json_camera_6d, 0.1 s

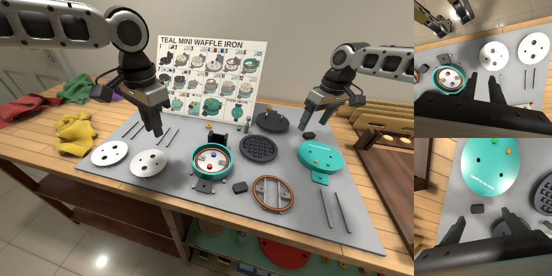R 354 -48 547, -1 74 67, -94 22 -25, 81. L -133 -23 408, 0 74 67, -76 -43 49, 26. Base. Head 1 42. Camera 407, 0 -74 -67
{"right": {"position": [0.354, -0.048, 0.547], "rotation": [0.338, 0.637, -0.693, -0.941, 0.224, -0.253], "gripper": 0.081}, "left": {"position": [-0.133, -0.023, 0.408], "rotation": [-0.652, 0.507, -0.564, -0.759, -0.435, 0.485], "gripper": 0.026}, "base": [0.000, 0.000, 0.000], "head": [0.018, 0.733]}

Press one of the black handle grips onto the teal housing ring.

{"right": {"position": [0.367, -0.043, 0.558], "rotation": [0.230, 0.650, -0.724, -0.973, 0.156, -0.169], "gripper": 0.081}, "left": {"position": [-0.133, -0.023, 0.408], "rotation": [-0.651, 0.507, -0.564, -0.759, -0.434, 0.485], "gripper": 0.026}, "base": [0.000, 0.000, 0.000], "head": [0.018, 0.733]}
